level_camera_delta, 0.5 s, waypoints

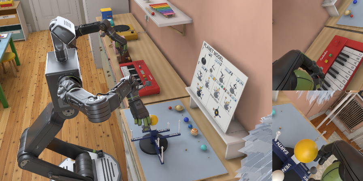R -11 868 1022, 0 100 0, 47 0 -88, 38, tips 15 20 124, 24 73 126, 5 73 125, -10 41 61, -21 40 56. L -141 787 1690, 0 100 0, -98 0 20, 0, tips 15 -43 124, 24 -51 125, 5 -51 125, -10 -41 61, -22 -40 55. Base. Camera 1802, -3 54 84, 100 5 0

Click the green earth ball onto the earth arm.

R502439501500498500499t500500500i500501500m501500500r500499504l500500503 L500500500500500500501t500497499i500502500m501502499r500500500l501500499 B500500500
